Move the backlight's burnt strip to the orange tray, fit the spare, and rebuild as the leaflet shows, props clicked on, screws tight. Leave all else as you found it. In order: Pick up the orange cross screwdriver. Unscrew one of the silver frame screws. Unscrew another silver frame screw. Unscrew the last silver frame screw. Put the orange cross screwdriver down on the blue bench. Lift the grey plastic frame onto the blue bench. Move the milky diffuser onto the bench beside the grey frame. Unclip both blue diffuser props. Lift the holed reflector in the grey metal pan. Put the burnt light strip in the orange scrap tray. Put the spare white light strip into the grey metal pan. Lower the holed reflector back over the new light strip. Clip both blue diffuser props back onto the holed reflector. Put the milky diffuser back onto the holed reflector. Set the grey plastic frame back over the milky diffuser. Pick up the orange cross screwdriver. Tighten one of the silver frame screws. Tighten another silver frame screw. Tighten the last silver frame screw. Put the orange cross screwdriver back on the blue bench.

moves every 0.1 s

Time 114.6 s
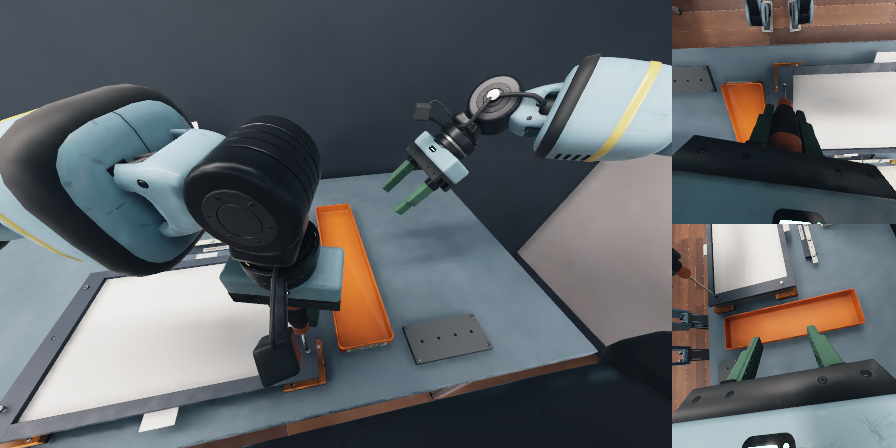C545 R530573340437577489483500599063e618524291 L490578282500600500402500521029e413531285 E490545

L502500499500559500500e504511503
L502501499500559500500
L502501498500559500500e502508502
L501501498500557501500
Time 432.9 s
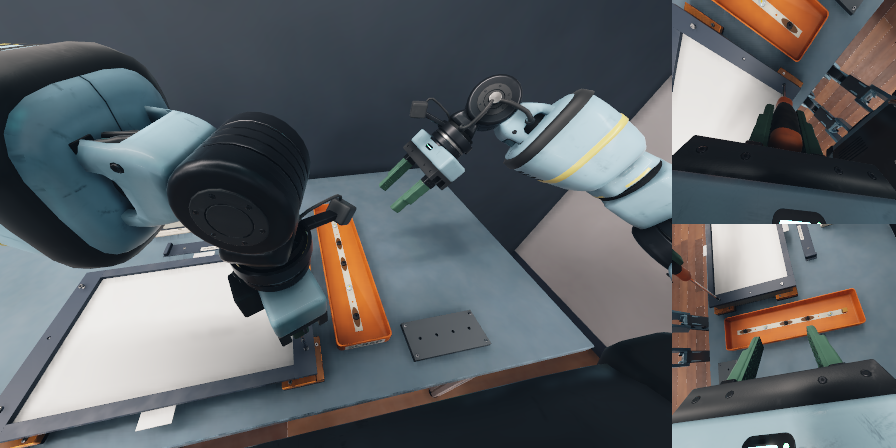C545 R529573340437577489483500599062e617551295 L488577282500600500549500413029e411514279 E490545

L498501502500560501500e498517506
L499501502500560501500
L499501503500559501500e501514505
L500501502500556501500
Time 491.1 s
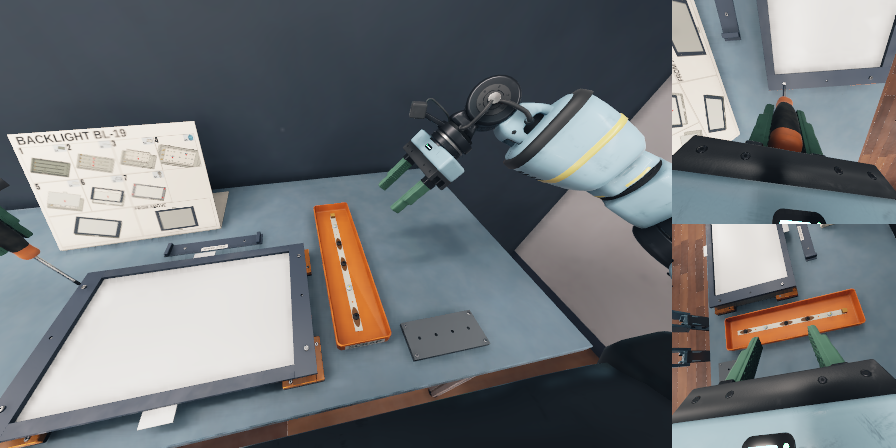C545 R529573341437577489483500599065e617551295 L363575313501600500488500401029e365530236 E490545

L531480505500484501500
L550490508499475500500e507490511
L561496511499470500500e510489516
L564499512500468500500e513488521
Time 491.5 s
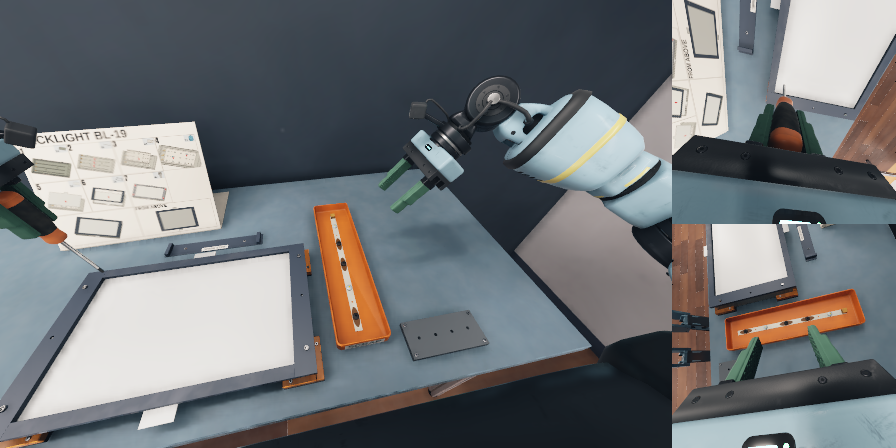C545 R529573341437577489483500599065e617551296 L382569317499600500521500402029e368525242 E490545

L565501511500468500500e515489523
L564499511500468499500e518488525
L564500511500467499500e521488527
L564501511500467499500e525489530
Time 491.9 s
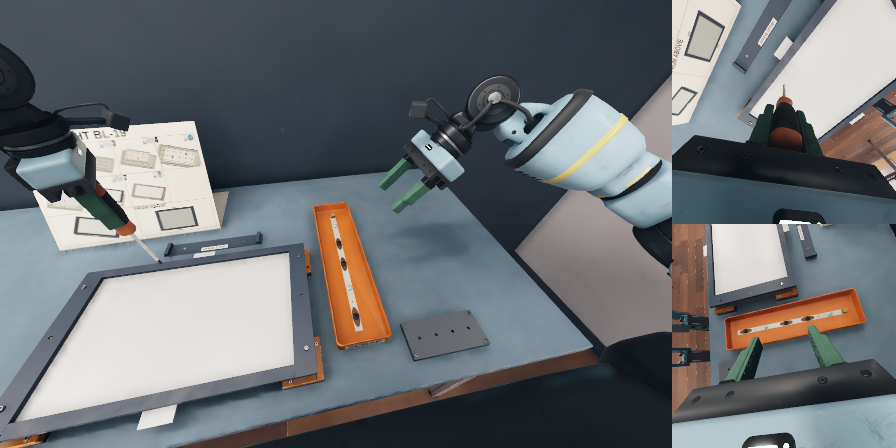C545 R529573341437577489483500599065e617551295 L410569321499600500564500424029e376520253 E490545

L565499511500468499500e529488531
L564501511500468500500e533488531
L564500511500467500500e537487530
L564501511500467499500e540489529
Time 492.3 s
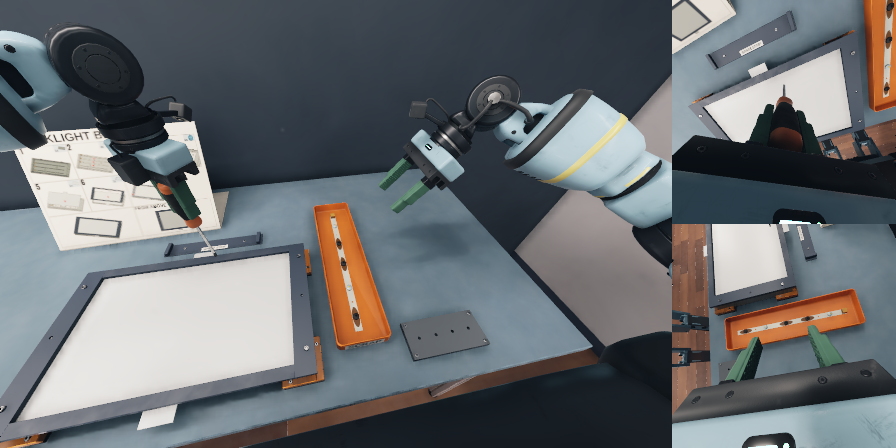C545 R529573341437577489483500599065e617551295 L435569326499600500590501457029e390514266 E490545

L564500511500468499500e543490527
R498500500 L563502511500469496500e541493523
R488501498 L561511510501473482500e517510515
R474501495 L555519510503479468500e488529506
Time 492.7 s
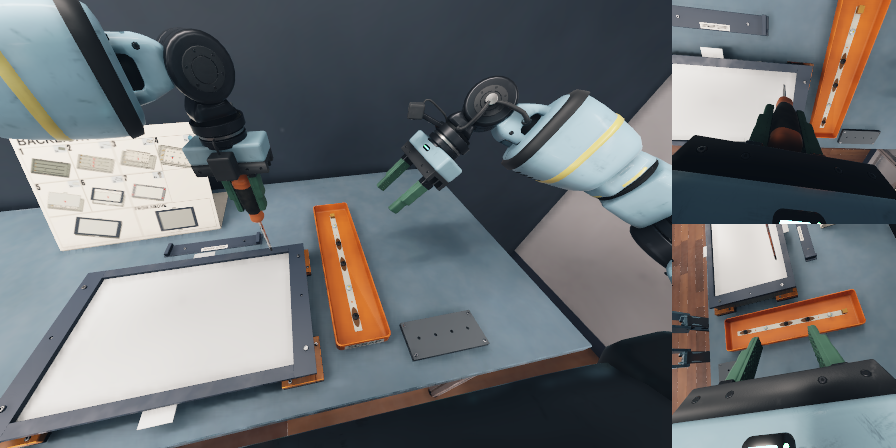C545 R527573341436576489483500599065e615551296 L466571331510599501599490507029e405513276 E490545

R457501493 L538522508504489458500e463545496
R446502492 L524521505506496455500e454555487
R442504490 L513516504506499463500e462554486
R443502490 L508509503506500474500
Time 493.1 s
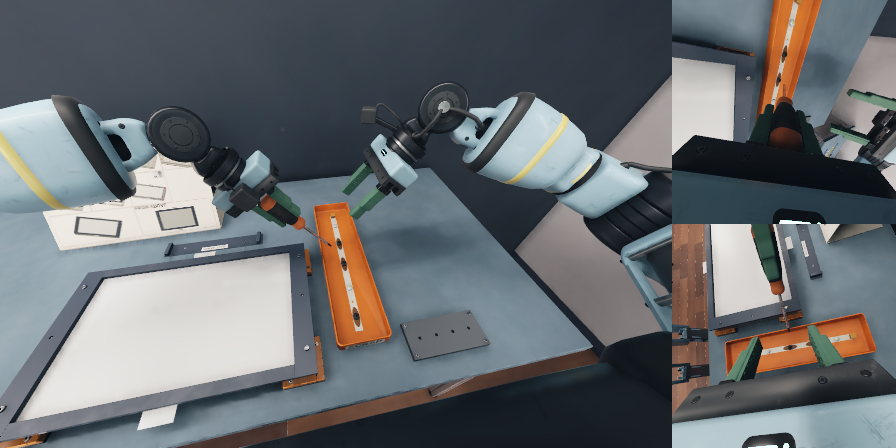C545 R506574337437577489483500599065e604551304 L480580333563577510576436514029e391534273 E490545

R451508491 L504506501503500487500
R461511493
R472516495
R481518497
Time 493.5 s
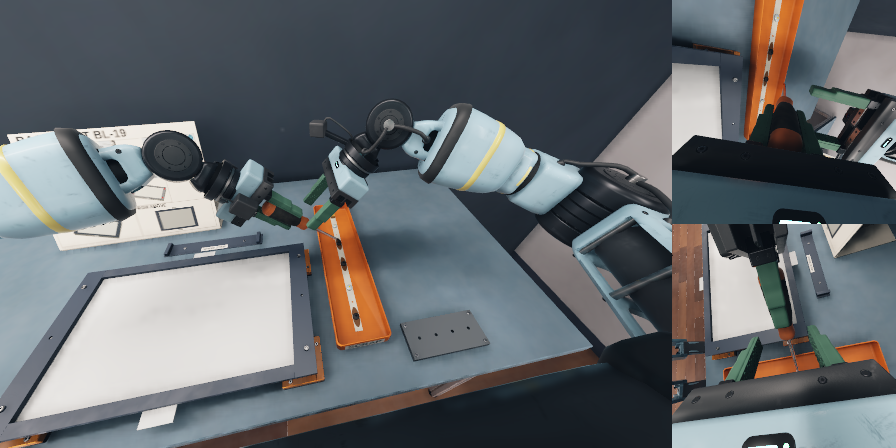C545 R488579334437577489483500599065e591552309 L481581333571569512568428512029e388540271 E490545

R485518498
R488516498
R493509498
hold
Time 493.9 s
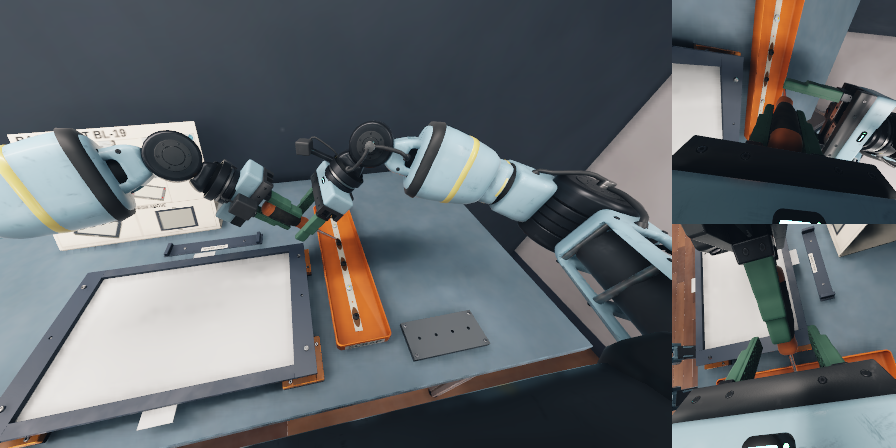C545 R482585333437577489483500599065e587555310 L481581333571569512568428512029e388540271 E490545

hold
hold
hold
R501501501
R502503501
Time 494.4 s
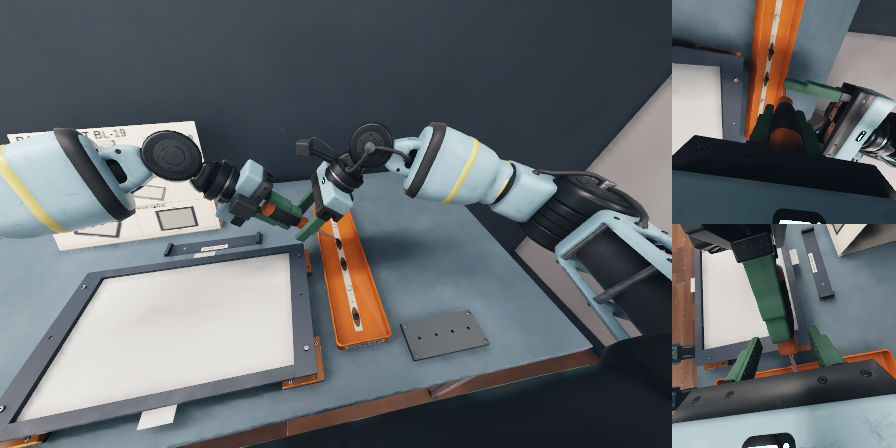C545 R483585333437577489483500599065e587555310 L481581333571569512568428512029e388540271 E490545

hold
hold
hold
R500500500500500500460
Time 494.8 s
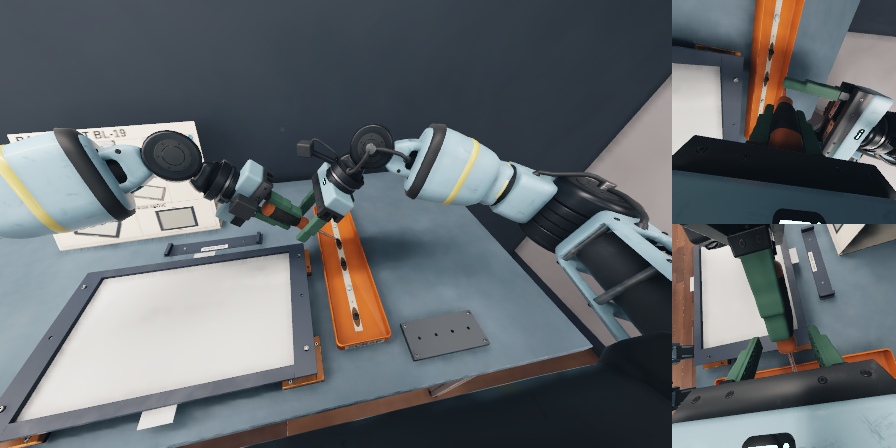C545 R483586333437577489483500599064e588555310 L481581333571569512568428512029e388540271 E490545

R500500500500500500460
R500500500500500500460
R500500500500500500460
R500500499500499500471
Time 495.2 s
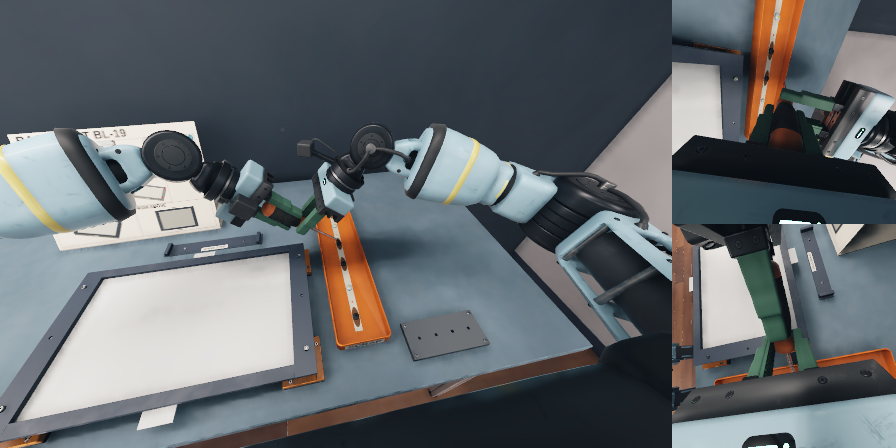C545 R483586334437577489483500599027e588555310 L481581333571569512568428512029e388540271 E490545

L499500501501499499500
hold
hold
hold
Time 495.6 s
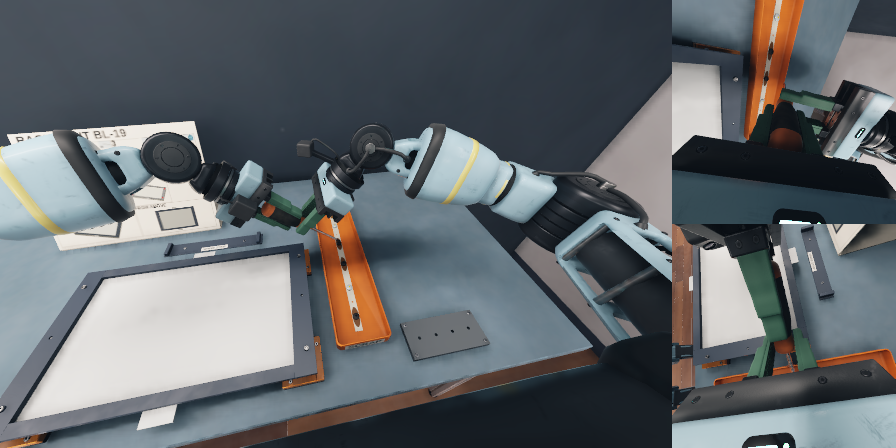C545 R483586334437577489483500598027e587555310 L481581333572569512567427512029e388540271 E490545

L500499502500500500535
hold
L500500500
hold
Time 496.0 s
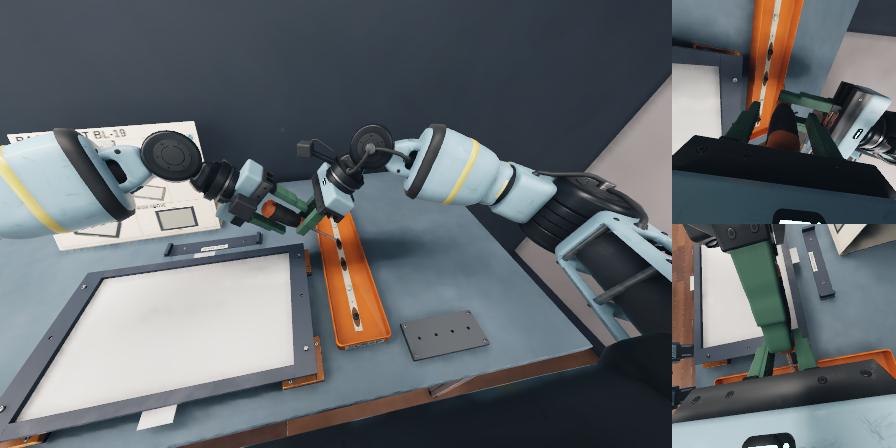C545 R483586333437577489482500598027e587556310 L481581333572569512567427512064e388540271 E490545

hold
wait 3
L496497499
L490490498
L481481496
